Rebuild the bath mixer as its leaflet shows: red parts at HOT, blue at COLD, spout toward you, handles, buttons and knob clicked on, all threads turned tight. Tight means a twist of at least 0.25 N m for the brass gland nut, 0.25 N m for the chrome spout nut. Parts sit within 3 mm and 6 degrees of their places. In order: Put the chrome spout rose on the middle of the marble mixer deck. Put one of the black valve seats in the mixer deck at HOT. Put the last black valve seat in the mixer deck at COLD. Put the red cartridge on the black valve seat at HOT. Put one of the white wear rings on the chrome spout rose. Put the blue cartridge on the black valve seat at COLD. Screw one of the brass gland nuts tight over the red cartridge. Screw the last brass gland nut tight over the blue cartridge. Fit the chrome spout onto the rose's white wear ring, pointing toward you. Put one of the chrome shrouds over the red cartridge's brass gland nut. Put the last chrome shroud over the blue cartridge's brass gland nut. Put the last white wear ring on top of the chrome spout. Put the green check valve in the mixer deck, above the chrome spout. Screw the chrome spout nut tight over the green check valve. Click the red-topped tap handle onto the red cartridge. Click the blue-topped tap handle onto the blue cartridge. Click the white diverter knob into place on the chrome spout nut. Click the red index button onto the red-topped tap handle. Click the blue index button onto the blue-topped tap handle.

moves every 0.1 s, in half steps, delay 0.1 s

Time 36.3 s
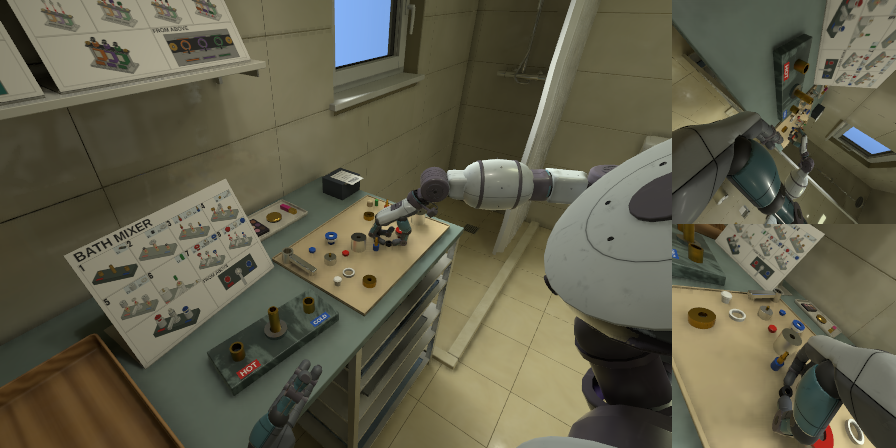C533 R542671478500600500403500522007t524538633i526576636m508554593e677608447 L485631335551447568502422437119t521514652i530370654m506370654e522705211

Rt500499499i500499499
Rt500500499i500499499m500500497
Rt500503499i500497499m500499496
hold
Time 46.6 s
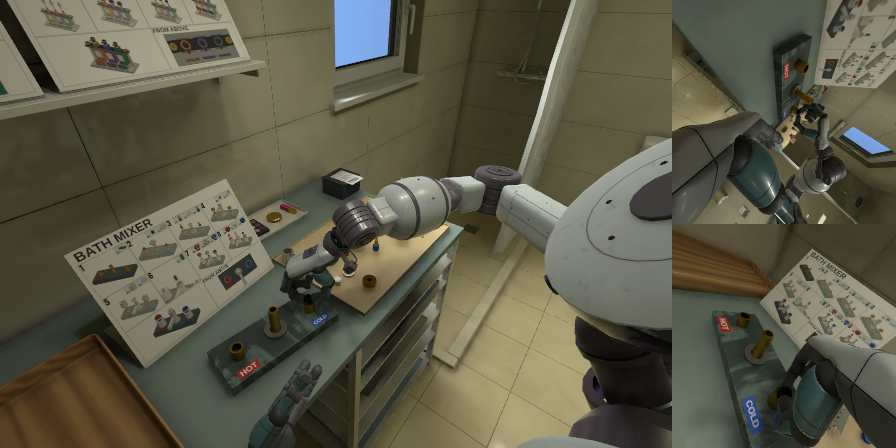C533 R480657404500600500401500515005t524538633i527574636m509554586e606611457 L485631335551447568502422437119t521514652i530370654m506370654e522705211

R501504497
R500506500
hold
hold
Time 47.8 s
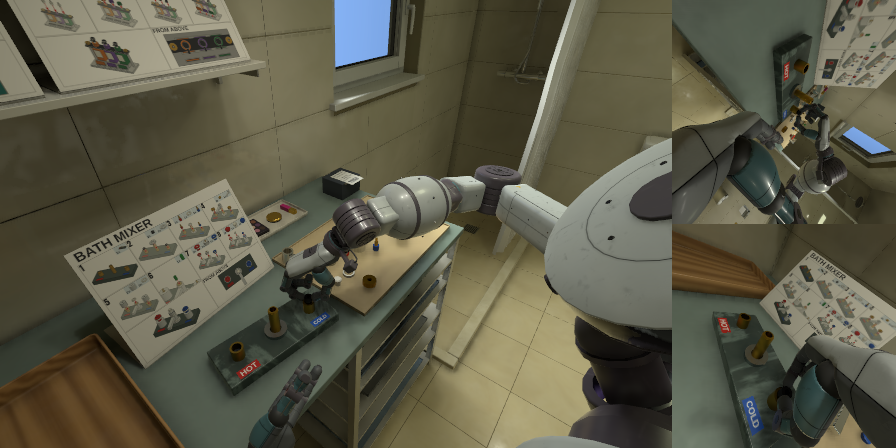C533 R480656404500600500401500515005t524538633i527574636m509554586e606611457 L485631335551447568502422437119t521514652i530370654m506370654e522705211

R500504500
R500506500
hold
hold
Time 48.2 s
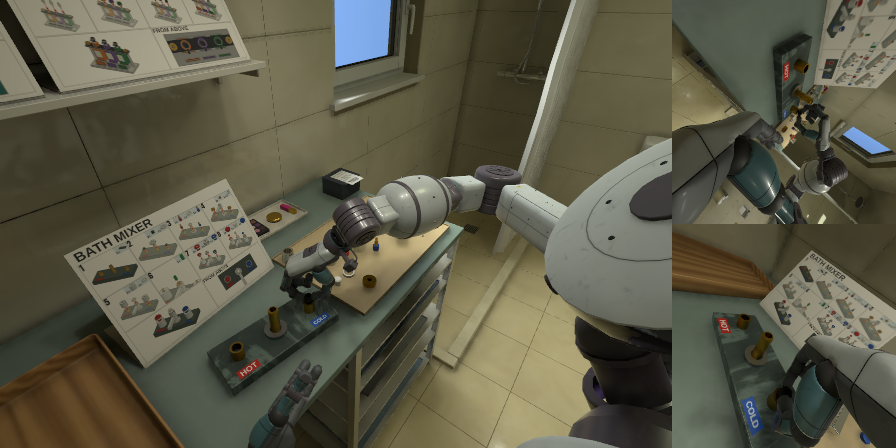C533 R480656404500600500401500515005t524538633i527574636m509554586e606611457 L485631335551447568502422437119t521514652i530370654m506370654e522705211

hold
hold
R500504500
R500508500
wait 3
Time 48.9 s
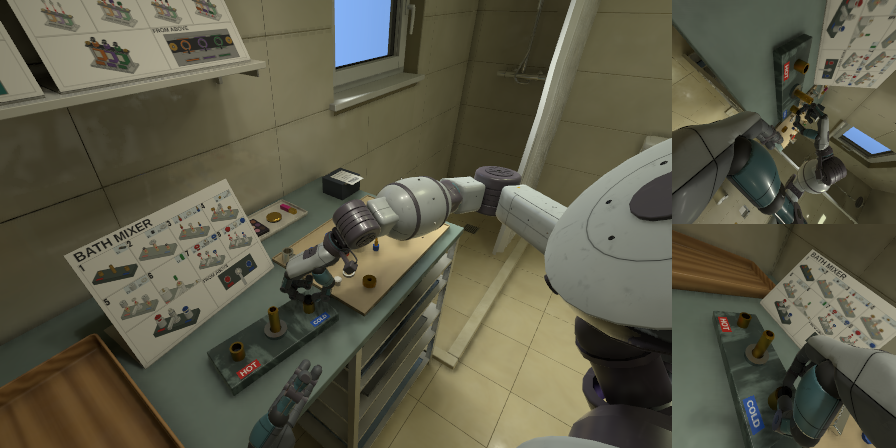C533 R480657404500600500401500515005t524538633i527574636m509554586e606612457 L485631335551447568502422437119t521514652i530370654m506370654e522705211

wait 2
R498502501
hold
R498506501
R499506503
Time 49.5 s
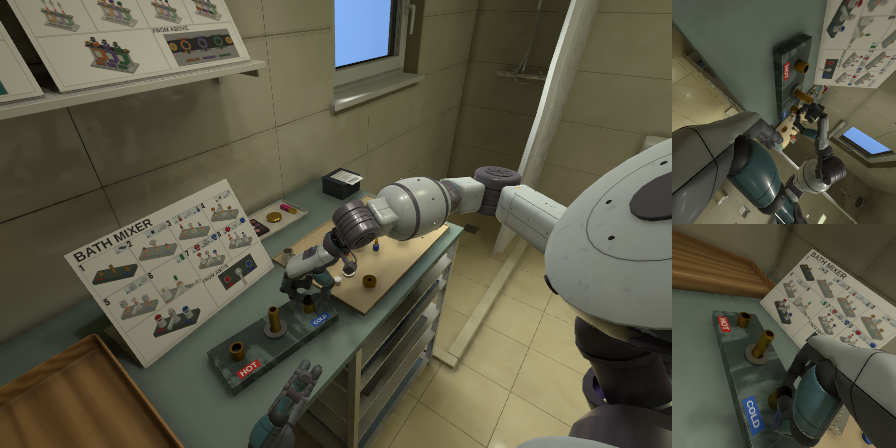C533 R480658404500600500401500515005t524538633i527574636m509554586e606612457 L485631335551447568502422437119t521514652i530370654m506370654e522705211

R501506502
hold
R500502500
hold
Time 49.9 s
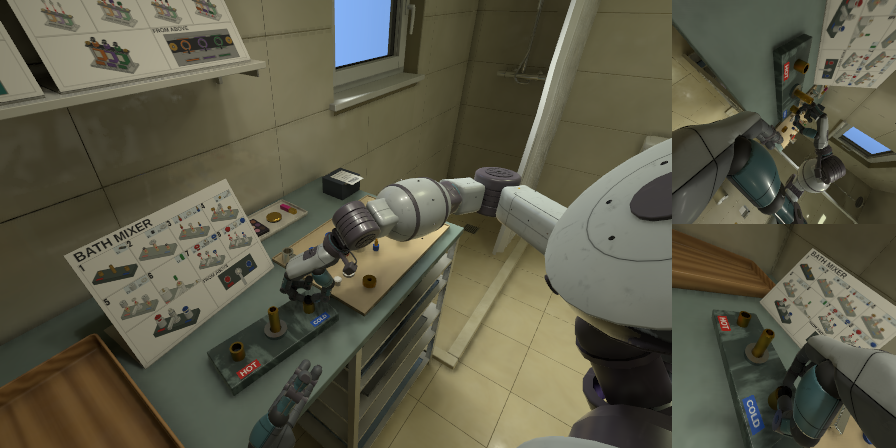C533 R480658404500600500401500515005t524538633i527574636m509554586e606612457 L485631335551447568502422437119t521514652i530370654m506370654e522705211

hold
R500496500
R500488500e498486501
R500484500
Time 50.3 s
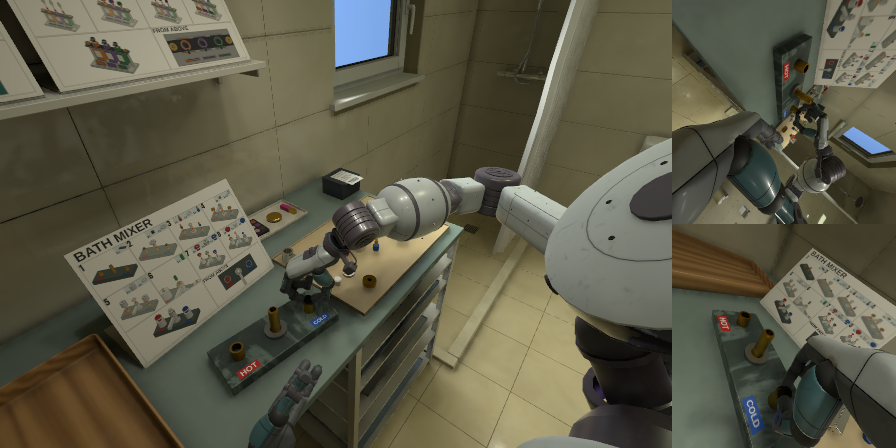C533 R480657404500600500401500515005t524538633i527574636m509554586e606612457 L485631335551447568502422437119t521514652i530370654m506370654e522705211

R500486500
R500498500
R500504500
R500506500
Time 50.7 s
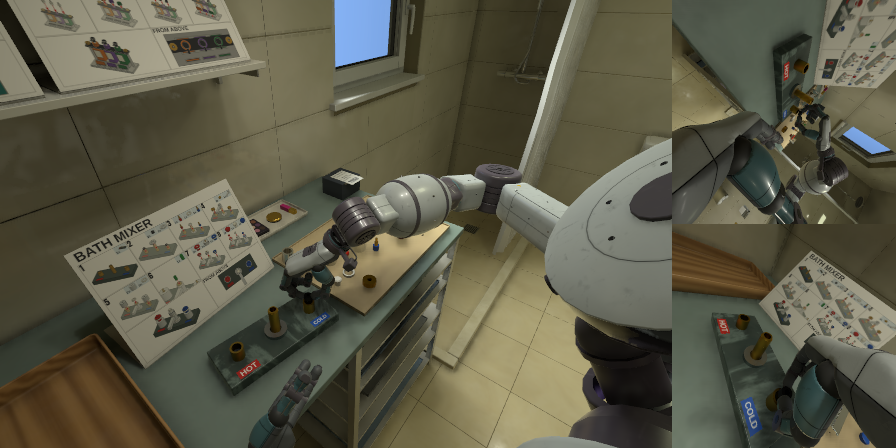C533 R480656404500600500401500515005t524538633i527574636m509554586e606611457 L485631335551447568502422437119t521514652i530370654m506370654e522705211

hold
hold
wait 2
R500504500
R502506499
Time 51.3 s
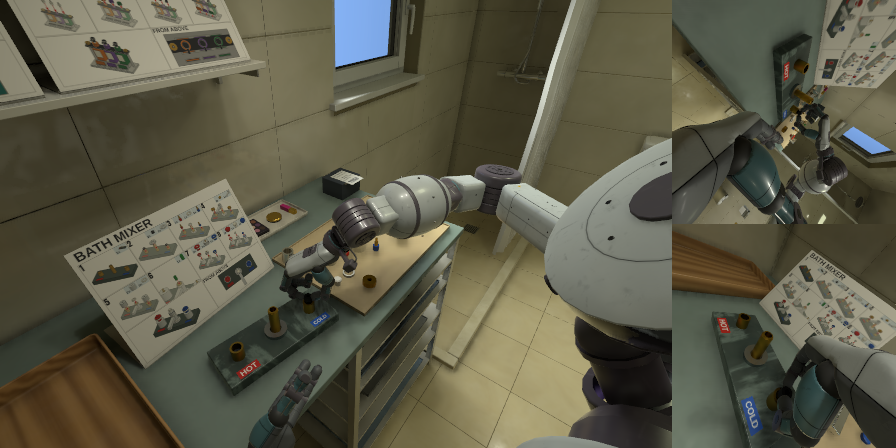C533 R480656404500600500401500515005t524538633i527574636m509554586e606611457 L485631335551447568502422437119t521514652i530370654m506370654e522705211

hold
hold
R499500498
hold
hold
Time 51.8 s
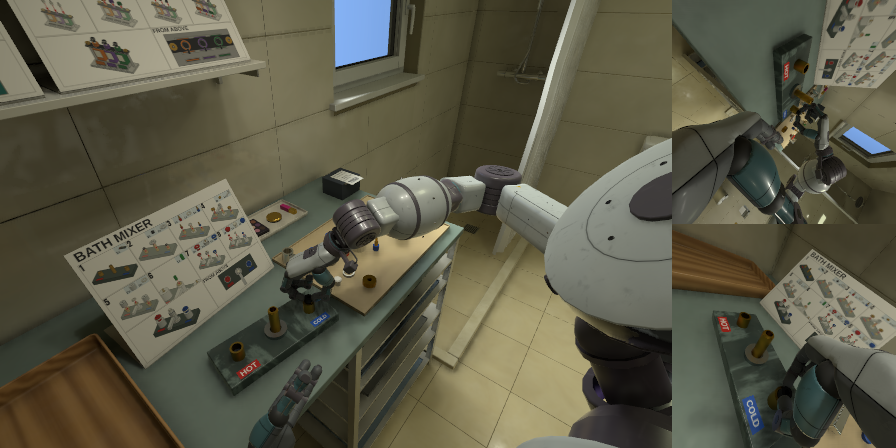C533 R480657404500600500401500515005t524538633i527574636m509554586e606611457 L485631335551447568502422437119t521514652i530370654m506370654e522705211

hold
R500502500
hold
R500506500
R500506500
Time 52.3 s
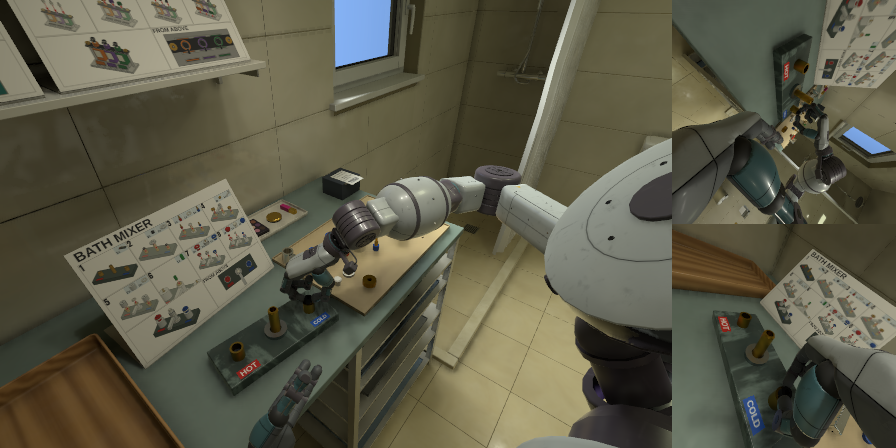C533 R480657404500600500401500515005t524538633i527574636m509554586e606612457 L485631335551447568502422437119t521514652i530370654m506370654e522705211

R500506500
hold
hold
hold
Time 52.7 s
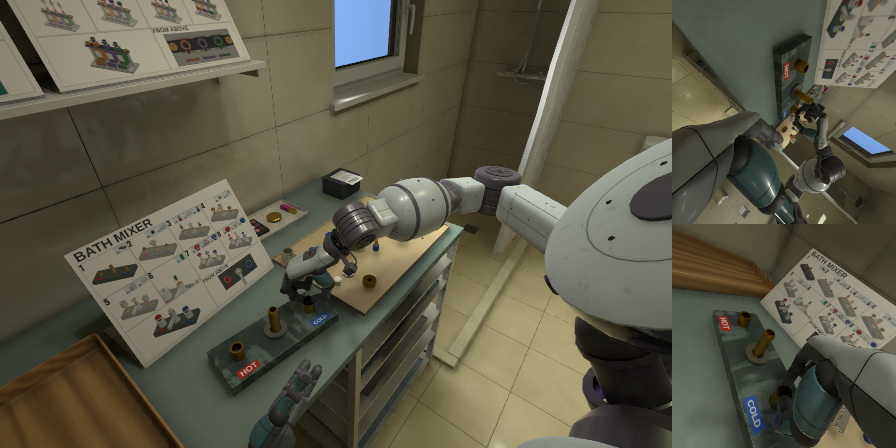C533 R480658404500600500401500515005t524538633i527574635m509554586e606612457 L485631335551447568502422437119t521514652i530370654m506370654e522705211

hold
R502496499
R502490499
R500486500
R500488500
R500496500
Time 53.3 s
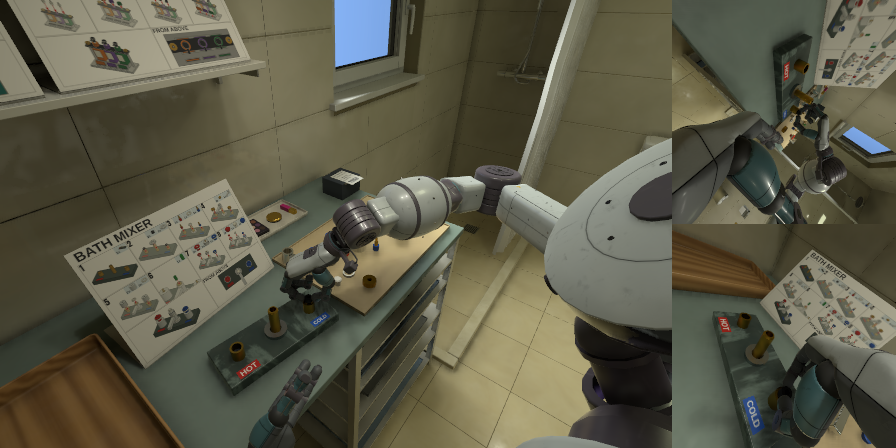C533 R480656404500600500401500515005t524538633i527574636m509554586e606611457 L485631335551447568502422437119t521514652i530370654m506370654e522705211

R500504500
hold
hold
hold
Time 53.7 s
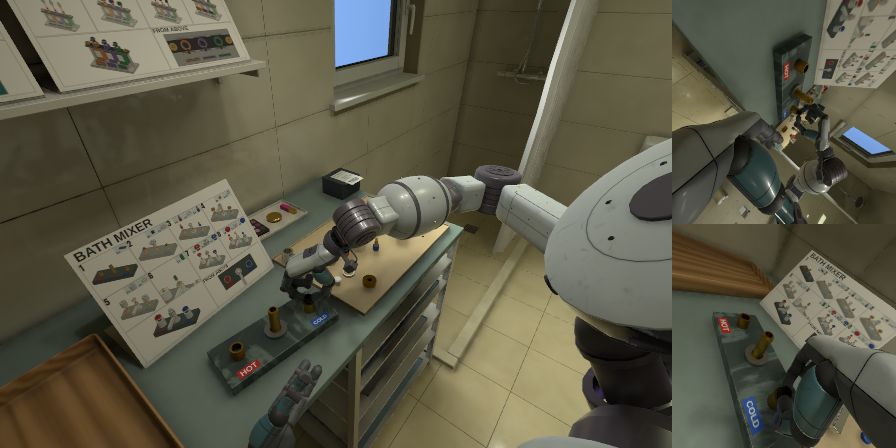C533 R480656404500600500401500515005t524538633i527574636m509554586e606611457 L485631335551447568502422437119t521514652i530370654m506370654e522705211

hold
hold
R500504500
R498506501
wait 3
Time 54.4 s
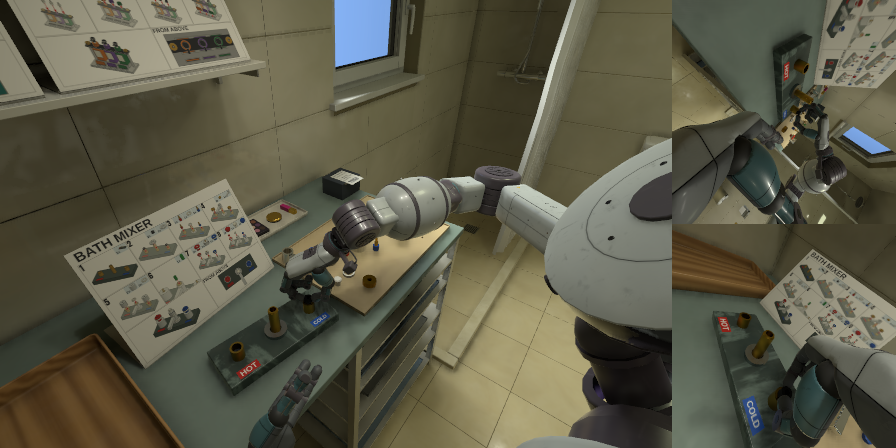C533 R480657404500600500401500515005t524538633i527574636m509554586e606612457 L485631335551447568502422437119t521514652i530370654m506370654e522705211

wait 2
R501502502
hold
R501506502
R501506502
hold
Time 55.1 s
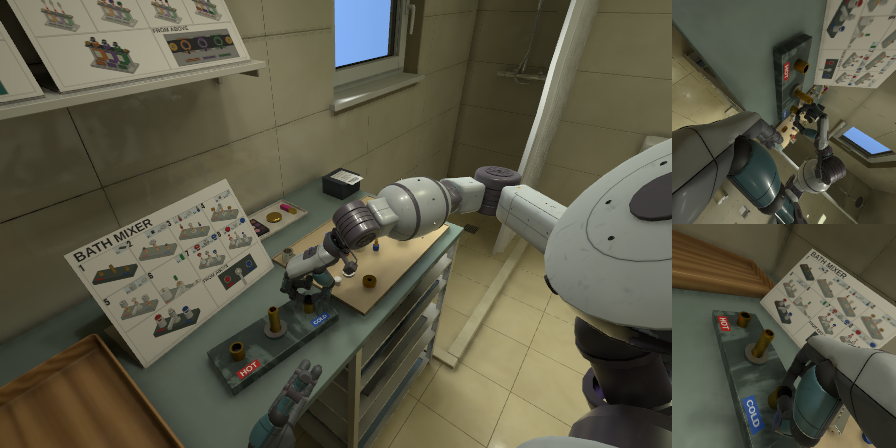C533 R480658404500600500401500515005t524538633i527574636m509554586e606612457 L485631335551447568502422437119t521514652i530370654m506370654e522705211

R500502500
hold
hold
hold
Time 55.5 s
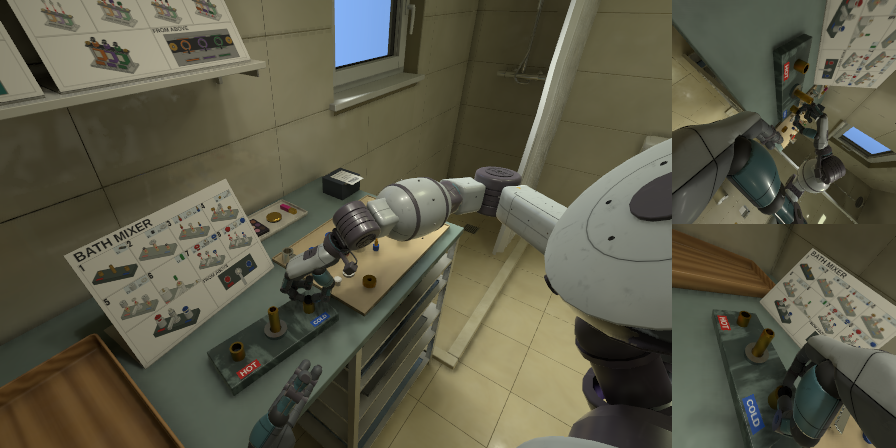C533 R480658404500600500401500515005t524538633i527574636m509554586e606612457 L485631335551447568502422437119t521514652i530370654m506370654e522705211

R500496500
R500490500
R500486500
R500486500
R500494500
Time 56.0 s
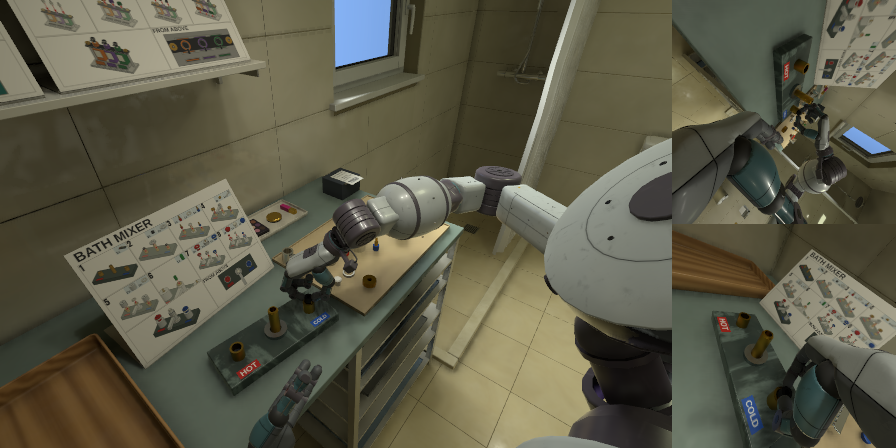C533 R480656404500600500401500515005t524538633i527574636m509554586e606611457 L485631335551447568502422437119t521514652i530370654m506370654e522705211

R500504500e500494500
hold
hold
hold
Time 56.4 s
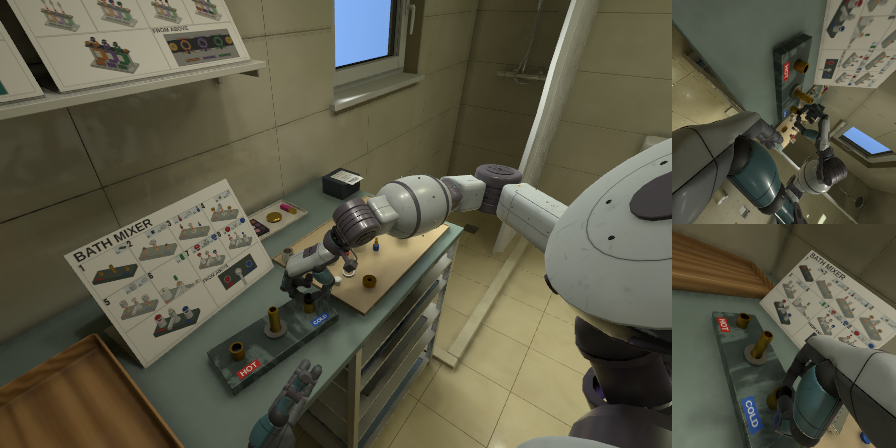C533 R480656404500600500401500515005t524538633i527574636m509554586e606610457 L485631335551447568502422437119t521514652i530370654m506370654e522705211

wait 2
R499502498
R501504497
R501504497
R500504500
R500506500
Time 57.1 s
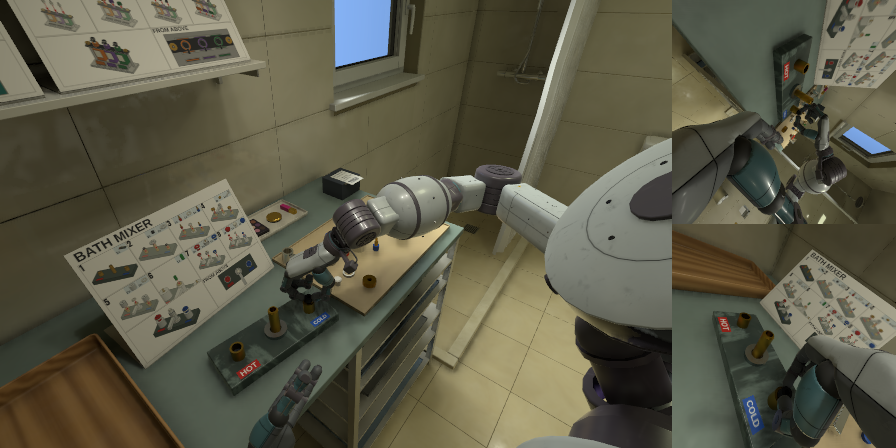C533 R480657404500600500401500515005t524538633i527574636m509554586e606611457 L485631335551447568502422437119t521514652i530370654m506370654e522705211

R500510500
hold
hold
hold
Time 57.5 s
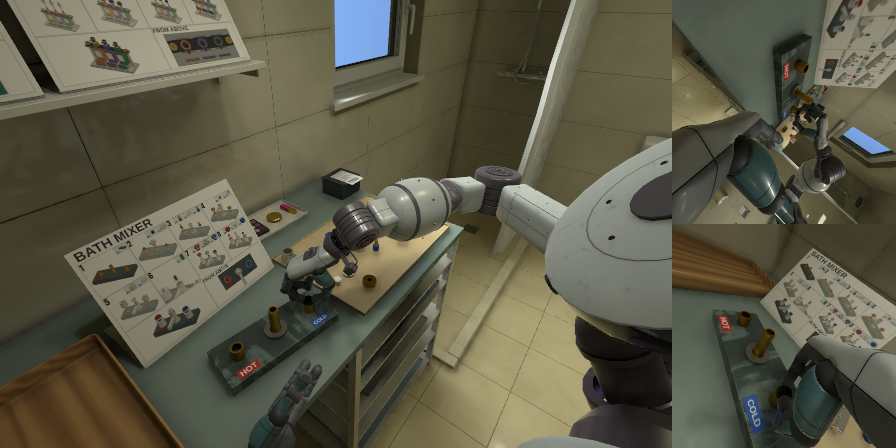C533 R480658404500600500401500515005t524538633i527574636m509554586e606612457 L485631335551447568502422437119t521514652i530370654m506370654e522705211

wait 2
R500502500500498500500t500501500i500499499
R500502500500496500500t500499500i500499500
Ri500501500
hold
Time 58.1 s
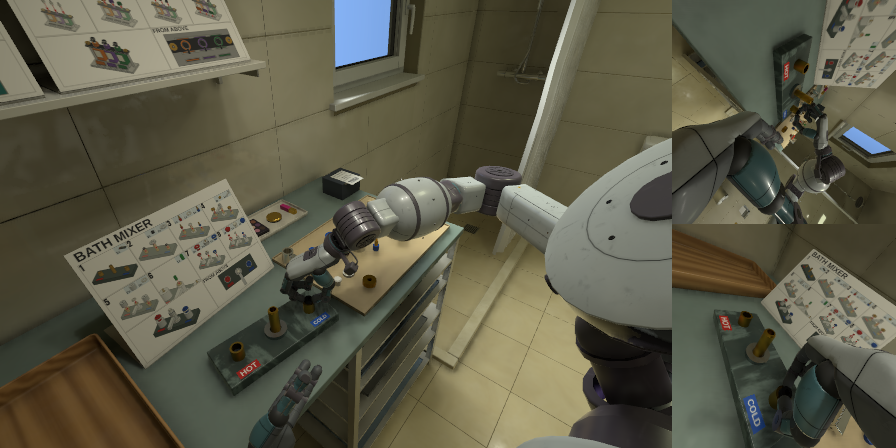C533 R480658404500600500401500514006t524537633i527574635m509554586e607612457 L485631335551447568502422437119t521514652i530370654m506370654e522705211

Rt500499500i500502500
hold
Rt500494500i499507500
Rt500496500i498509501m500500503
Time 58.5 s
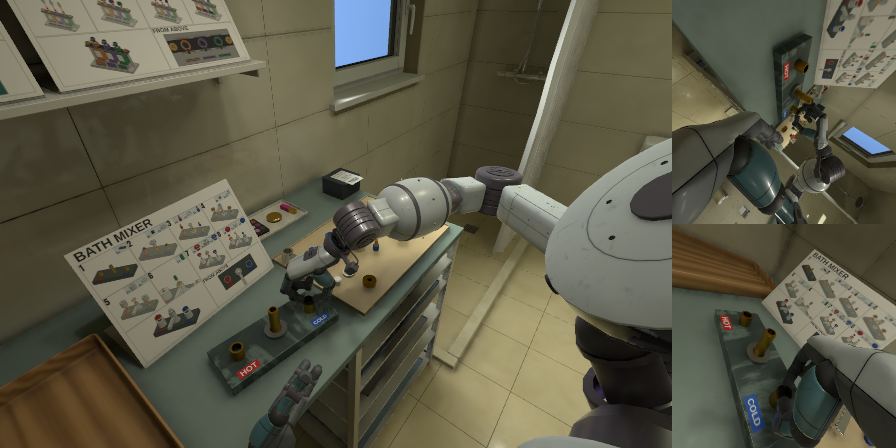C533 R480658404500600500401500513008t524536633i527575635m509554586e607612457 L485631335551447568502422437119t521514652i530370654m506370654e522705211

Rt500498500i498509501m500500505
Rt500502500i499504500m500500505
Ri500499500m500500504
Rt500502500
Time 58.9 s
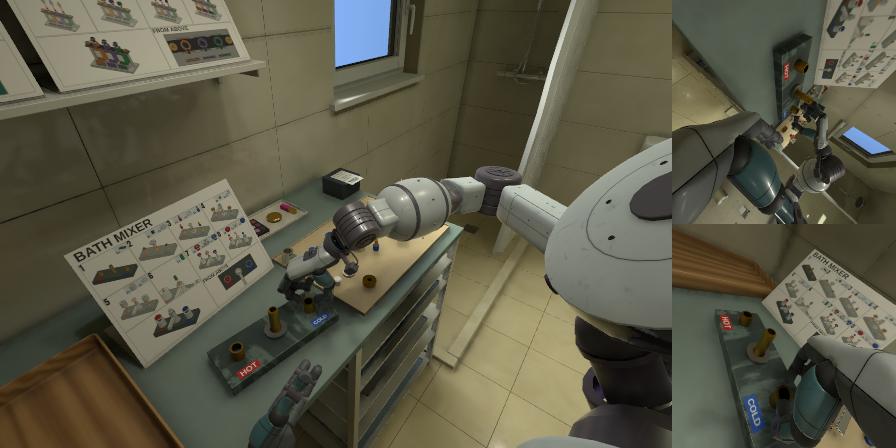C533 R480658404500600500401500513015t524534633i525584636m509554591e607612457 L485631335551447568502422437119t521514652i530370654m506370654e522705211

hold
hold
R500496500
R500486500
R502474504
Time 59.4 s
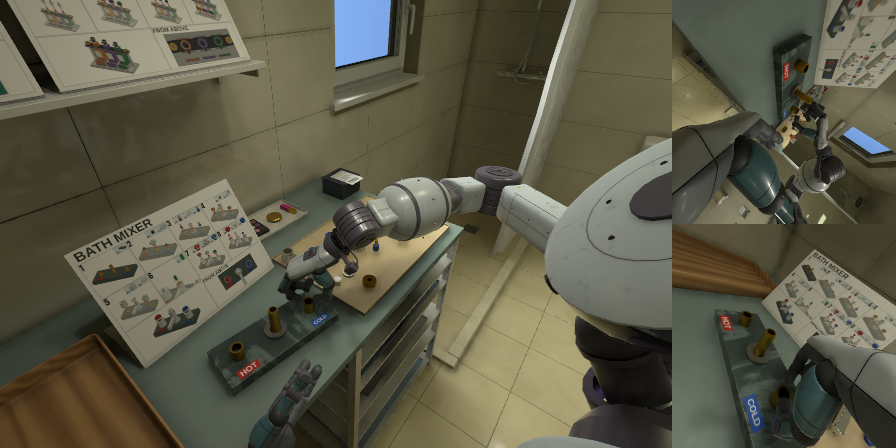C533 R480657404500600500401500513013t524535633i526582636m509554592e607611457 L485631335551447568502422437119t521514652i530370654m506370654e522705211

R509466518
R520464537500498500500
R536478563e559482509
R547492584500496500500e580488509
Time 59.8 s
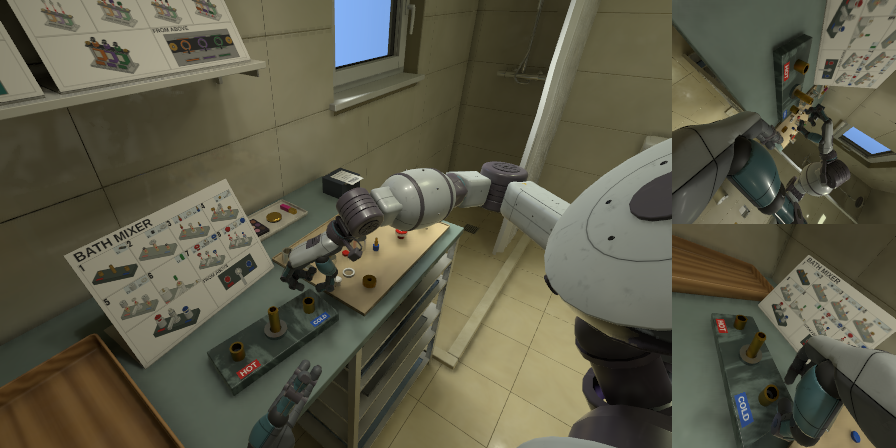C533 R484651411500600500401500512013t524535633i526582636m509554592e613608459 L485631335551447568502422437119t521514652i530370654m506370654e522705211

R554502596e590496506
R556504600499496498500e592500503
R557504599e583498499
R557502599500498500500e584500496
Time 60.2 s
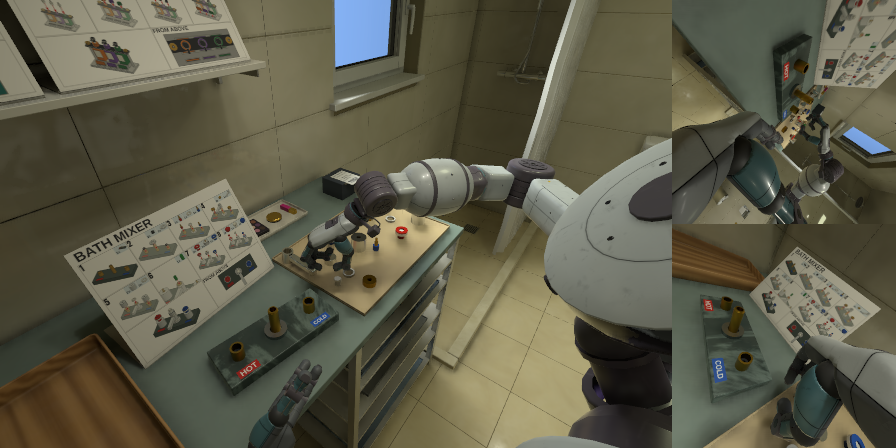C533 R495651430500600500400500510013t524535633i526582636m509554592e631607459 L485631335551447568503422437119t521514652i530370654m506370654e522705211

R557504599500498500500e579498494
R556504600500496500500e570498492
R556504600e563498491
R555504598500496500500e556496490
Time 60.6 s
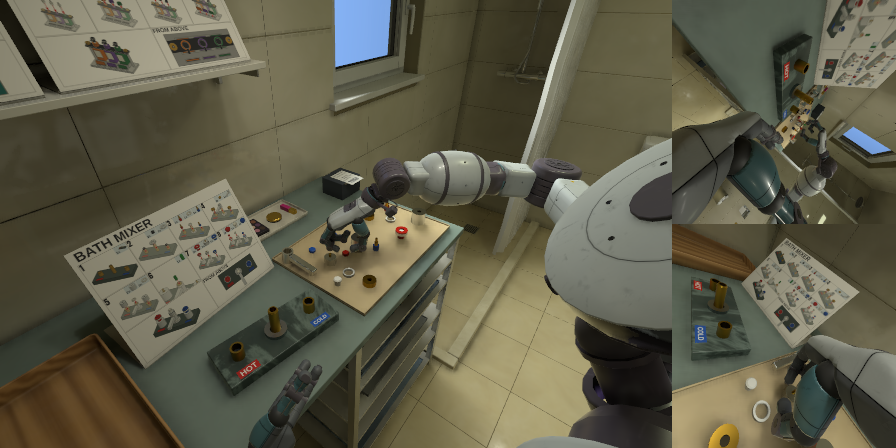C533 R507652451500600500400500508013t524535633i526582636m509554592e647607457 L485631335551447568503422437119t521514652i530370654m506370654e522705211

R555502598e553498490
R556502600500498500500e544498490
R557504599500498500500e540500490
R557506599500496500500e538496491
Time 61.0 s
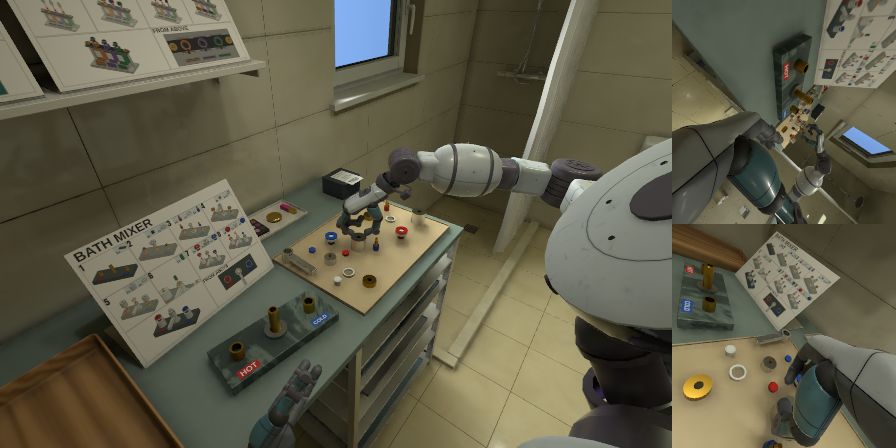C533 R519652471500600500400500506013t524535633i526582636m509554592e657607455 L485631335551447568502422437119t521514652i530370654m506370654e522705211

R556504600
R556502600502498499500
R556504597501496497500
R556504597
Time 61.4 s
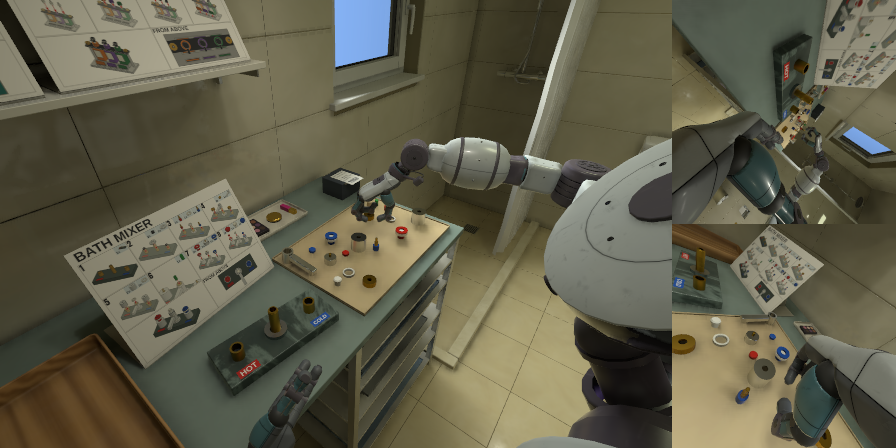C533 R531653491500600500400500503013t524535633i526582636m509554592e662607453 L485631335551447568502422437119t521514652i530370654m506370654e522705211

R555502598500498500500
R556504600500498500500e502498499
R556504600502496499500e494498501
R555502598502496499500e487496505
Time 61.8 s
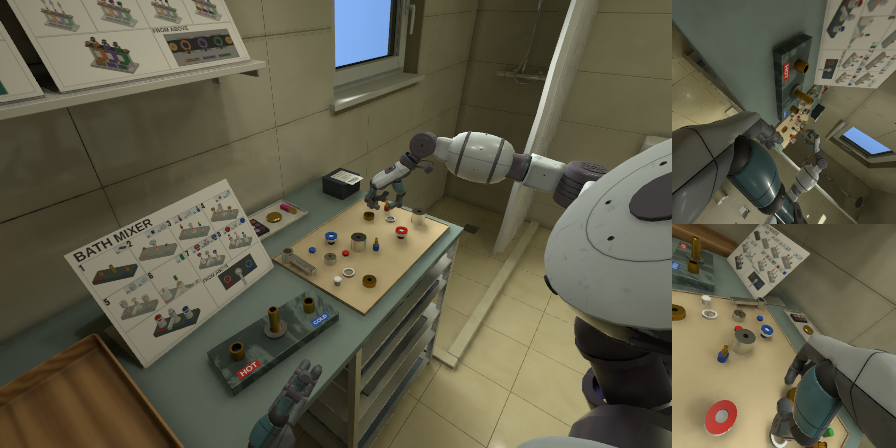C533 R543654511500600500400500501013t524535633i526582636m509554592e663607453 L485631335551447568502422437119t521514652i530370654m506370654e522704211

R551504591
R547504584502498499500
R538504566
R529508550
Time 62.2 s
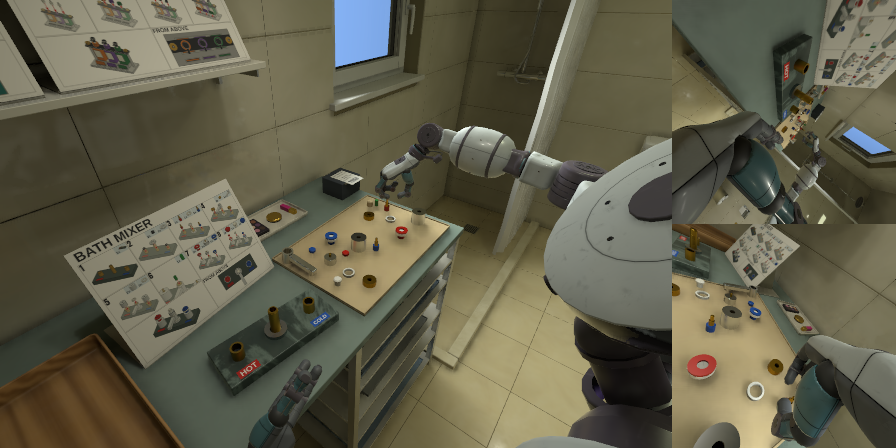C533 R553655528500600500400500499013t524535633i526582636m509554592e659608454 L485631335551447568502422437119t521514652i530370654m506370654e522705211

R515510528
R507514512
R502510504
R501506502500500500500
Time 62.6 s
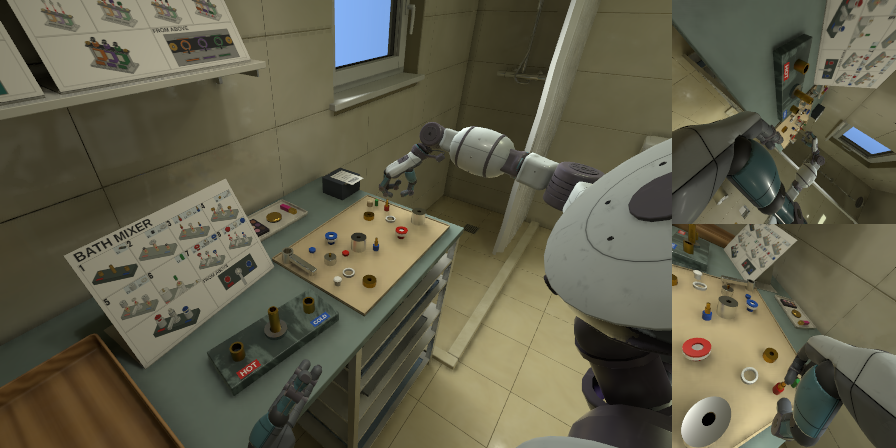C533 R555657531500600500400500499013t524535633i526582636m509554592e657609455 L485631335551447568502422437119t521514652i530370654m506370654e522705211

R500502500
hold
hold
hold
R496490500t500501500i500499500
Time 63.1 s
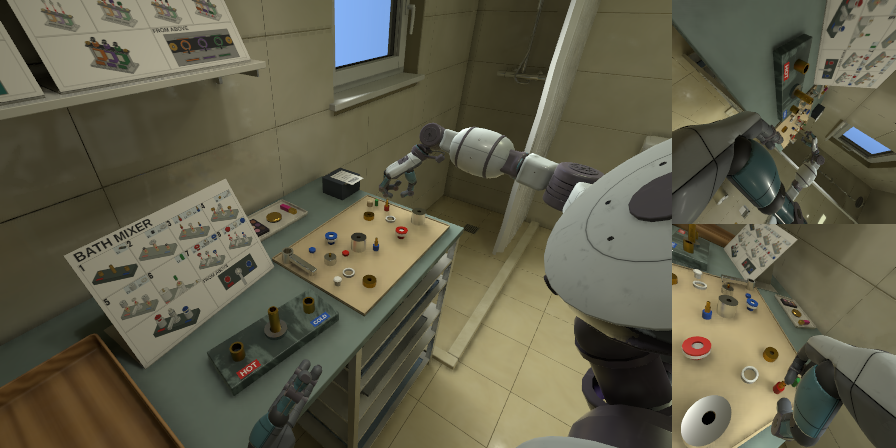C533 R555657531500600500400500499013t524535633i526582636m509554592e657609455 L485631335551447568502422437119t521514652i530370654m506370654e522705211

R488486499t500500499i500497499
R470498500t500499500i500499500
R459520499t500499500i500499500
R463540499t500501500i500501500e473510505
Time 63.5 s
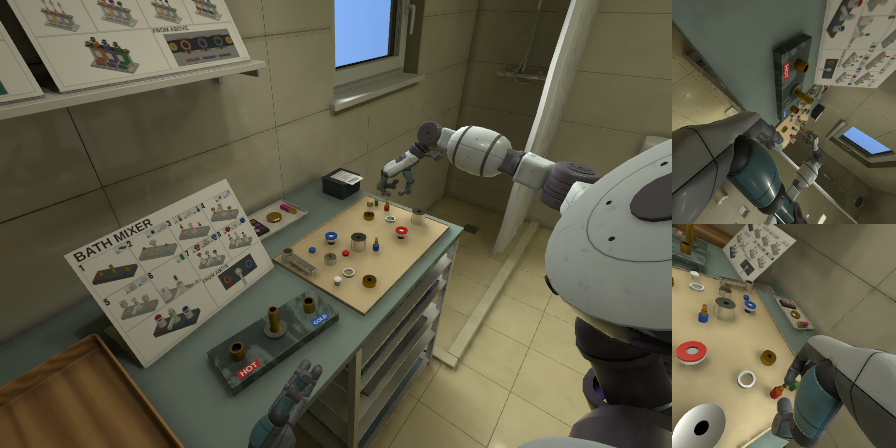C533 R550657531500600500400500499012t524534633i526580635m509554592e653610456 L485631335551447568502422437119t521514652i530370654m506370654e522705211

R482550501t500501500e488510502
R496542500
R500528500
R500512500
